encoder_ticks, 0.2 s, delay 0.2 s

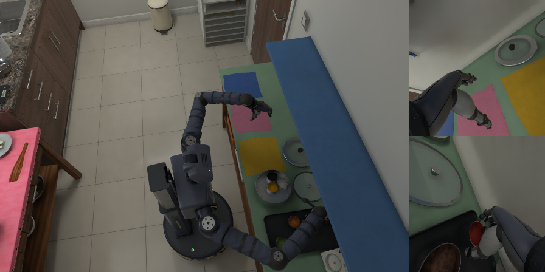R joints 97 44 -102 76 76 -49 10, 702 -289 821, 10 -24 -97, 91 42 0, 49, tips 15 3 124, 15 91 125, 6 43 74, -10 41 66, -21 40 59. L joints 83 69 -58 110 73 -86 37, 530 340 953, 0 0 -100, -100 0 0, 96, tips 15 12 123, 21 -106 124, 4 -106 125, -13 -107 122, -28 -104 102. Torso joints 519. Base. Camera 52 -527 2378, 7 50 -86, 97 -23 -6
3149,2553,886,2915,2911,1487,2156,49,15,3,124,15,91,125,6,43,74,-10,41,66,-21,40,59,2997,2834,1388,3301,2882,1068,2473,96,15,12,123,21,-106,124,4,-106,125,-13,-107,122,-28,-104,102,519,0,0,2048

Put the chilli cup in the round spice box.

3149,2554,885,2916,2908,1488,2159,42,15,7,124,15,85,125,6,43,74,-10,41,66,-21,40,59,2997,2834,1388,3301,2882,1068,2473,96,15,12,123,21,-106,124,4,-106,125,-13,-107,122,-28,-104,102,519,0,0,2048
